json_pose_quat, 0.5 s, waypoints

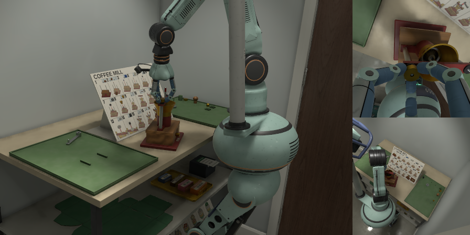R 233 214 204, 7 -15 -99, 0 -99 15, 21, tips 0 -17 145, 16 10 146, -16 9 146. Base. Camera -533 1267 563, 52 -79 -32, -82 -56 6
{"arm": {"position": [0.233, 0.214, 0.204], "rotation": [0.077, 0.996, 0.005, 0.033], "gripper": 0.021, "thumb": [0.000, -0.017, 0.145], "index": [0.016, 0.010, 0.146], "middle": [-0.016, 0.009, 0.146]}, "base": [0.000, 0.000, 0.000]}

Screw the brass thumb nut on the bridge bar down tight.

{"arm": {"position": [0.233, 0.213, 0.203], "rotation": [0.080, 0.993, 0.088, 0.026], "gripper": 0.024, "thumb": [0.000, -0.020, 0.146], "index": [0.018, 0.011, 0.147], "middle": [-0.019, 0.011, 0.147]}}
